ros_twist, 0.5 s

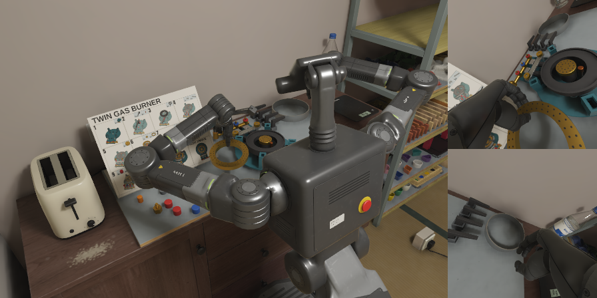R 510 -433 152, 0 0 -100, 93 -37 0, 13, tips 15 33 123, 23 61 125, 6 62 124, -10 40 65, -21 40 59. L 474 27 131, -2 0 -100, -86 50 2, 14, tips 15 -30 125, 24 -59 125, 6 -59 124, -10 -42 56, -22 -42 51. Base. Camera -426 557 847, 71 -40 -59, -53 -85 -5

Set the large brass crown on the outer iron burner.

right_twist: {linear: {x: 0.228, y: -0.062, z: -0.042}, angular: {x: 0.00, y: 0.01, z: -0.34}}
right_gripper: {position: 0.018}
right_thumb: {thumb_x: -0.001, thumb_y: -0.008, thumb_z: 0.002}
right_index: {index_x: 0.000, index_y: 0.004, index_z: 0.002}
right_middle: {middle_x: 0.000, middle_y: 0.003, middle_z: 0.002}
right_ring: {ring_x: 0.000, ring_y: -0.002, ring_z: 0.001}
right_little: {little_x: 0.000, little_y: 0.000, little_z: 0.000}
left_twist: {linear: {x: 0.050, y: -0.212, z: 0.038}, angular: {x: 0.03, y: 0.04, z: 0.73}}
left_gripper: {position: 0.000}
left_thumb: {thumb_x: 0.000, thumb_y: 0.000, thumb_z: 0.000}
left_index: {index_x: 0.000, index_y: 0.000, index_z: 0.000}
left_middle: {middle_x: 0.000, middle_y: 0.000, middle_z: 0.000}
left_ring: {ring_x: 0.000, ring_y: 0.000, ring_z: 0.000}
left_little: {little_x: 0.000, little_y: 0.000, little_z: 0.000}
cmd_vel: {linear: {x: 0.000, y: 0.000}, angular: {z: 0.000}}
